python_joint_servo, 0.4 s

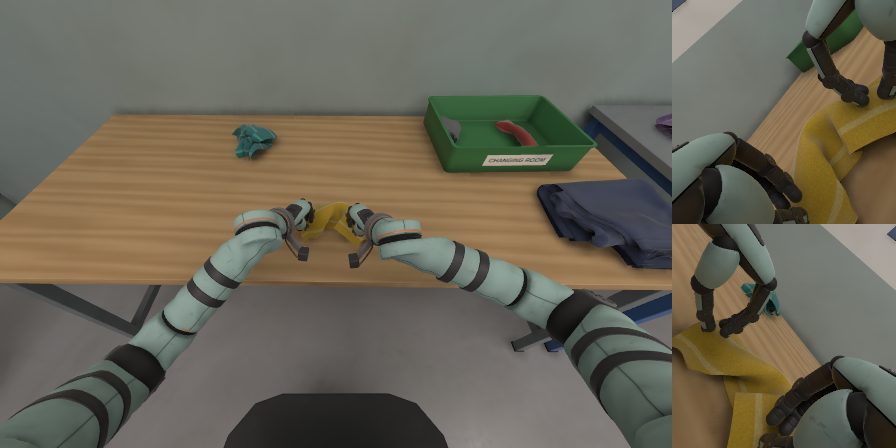R joints 47 36 -53 109 30 -73 75, 533 -43 46, 30 12 -95, 88 35 32, 7, tips 13 30 103, 17 48 104, 3 50 105. L joints 32 21 -28 107 31 -73 45, 550 71 44, 30 -12 -95, -88 35 -32, 5, tips 13 -31 103, 17 -48 104, 3 -49 104. Torso joints 225. Base. Head 0 43. Camera 152 0 542, 62 0 -78, 0 -100 0
right.servo_j([0.827, 0.632, -0.918, 1.910, 0.524, -1.270, 1.313])
right.gripper.move(0.007)
right.move_thumb(0.013, 0.030, 0.103)
right.move_index(0.017, 0.048, 0.104)
right.move_middle(0.003, 0.050, 0.105)
left.servo_j([0.564, 0.375, -0.494, 1.865, 0.545, -1.283, 0.784])
left.gripper.move(0.005)
left.move_thumb(0.013, -0.031, 0.103)
left.move_index(0.017, -0.048, 0.104)
left.move_middle(0.003, -0.049, 0.104)
torso.move(0.225)
base.move(0.000, 0.000, 0.000)
head.move(-0.001, 0.752)

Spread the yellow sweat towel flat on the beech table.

right.servo_j([0.779, 0.599, -0.934, 1.863, 0.409, -1.218, 1.334])
right.gripper.move(0.010)
right.move_thumb(0.013, 0.028, 0.104)
right.move_index(0.017, 0.051, 0.105)
right.move_middle(0.003, 0.051, 0.105)
left.servo_j([0.523, 0.358, -0.515, 1.826, 0.433, -1.182, 0.787])
left.gripper.move(0.009)
left.move_thumb(0.013, -0.028, 0.104)
left.move_index(0.017, -0.051, 0.105)
left.move_middle(0.003, -0.050, 0.105)
